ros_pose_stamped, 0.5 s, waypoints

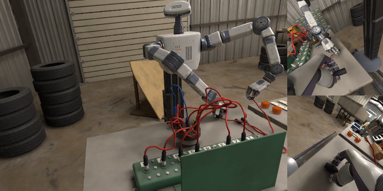R 371 134 17, -13 3 -99, -17 98 5, 32, tips 15 23 124, 24 70 125, 6 70 125, -10 40 66, -22 39 59. L 399 354 123, -21 -5 -98, 0 100 -5, 13, tips 14 -32 124, 24 -60 125, 6 -60 125, -10 -43 55, -22 -42 51. Base. Camera 1392 -562 674, -91 18 -37, 23 97 -9
right_pose: {position: {x: 0.3709, y: 0.1339, z: 0.0172}, orientation: {x: 0.085, y: -0.994, z: -0.019, w: 0.062}}
right_gripper: {position: 0.0322}
right_thumb: {thumb_x: 0.0151, thumb_y: 0.0231, thumb_z: 0.1243}
right_index: {index_x: 0.0235, index_y: 0.0702, index_z: 0.1253}
right_middle: {middle_x: 0.0065, middle_y: 0.0704, middle_z: 0.1249}
right_ring: {ring_x: -0.0097, ring_y: 0.0404, ring_z: 0.0660}
right_little: {little_x: -0.0215, little_y: 0.0395, little_z: 0.0591}
left_pose: {position: {x: 0.3986, y: 0.3545, z: 0.1234}, orientation: {x: -0.001, y: -0.994, z: 0.026, w: 0.104}}
left_gripper: {position: 0.0127}
left_thumb: {thumb_x: 0.0138, thumb_y: -0.0323, thumb_z: 0.1244}
left_index: {index_x: 0.0240, index_y: -0.0595, index_z: 0.1250}
left_middle: {middle_x: 0.0060, middle_y: -0.0603, middle_z: 0.1250}
left_ring: {ring_x: -0.0100, ring_y: -0.0433, ring_z: 0.0555}
left_little: {little_x: -0.0217, little_y: -0.0417, little_z: 0.0509}
base: {forward: 0.0000, left: 0.0000, turn_left: 0.000}

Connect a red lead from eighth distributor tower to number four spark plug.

right_pose: {position: {x: 0.3708, y: 0.1341, z: 0.0173}, orientation: {x: 0.085, y: -0.994, z: -0.020, w: 0.062}}
right_gripper: {position: 0.0173}
right_thumb: {thumb_x: 0.0152, thumb_y: 0.0310, thumb_z: 0.1243}
right_index: {index_x: 0.0236, index_y: 0.0611, index_z: 0.1254}
right_middle: {middle_x: 0.0065, middle_y: 0.0631, middle_z: 0.1249}
right_ring: {ring_x: -0.0097, ring_y: 0.0398, ring_z: 0.0654}
right_little: {little_x: -0.0207, little_y: 0.0395, little_z: 0.0593}
left_pose: {position: {x: 0.3987, y: 0.3546, z: 0.1234}, orientation: {x: -0.001, y: -0.994, z: 0.026, w: 0.105}}
left_gripper: {position: 0.0000}
left_thumb: {thumb_x: 0.0173, thumb_y: -0.0512, thumb_z: 0.1184}
left_index: {index_x: 0.0225, index_y: -0.0521, index_z: 0.1226}
left_middle: {middle_x: 0.0059, middle_y: -0.0512, middle_z: 0.1211}
left_ring: {ring_x: -0.0104, ring_y: -0.0428, ring_z: 0.0556}
left_little: {little_x: -0.0213, little_y: -0.0417, little_z: 0.0513}
base: {forward: 0.0000, left: 0.0001, turn_left: 0.000}
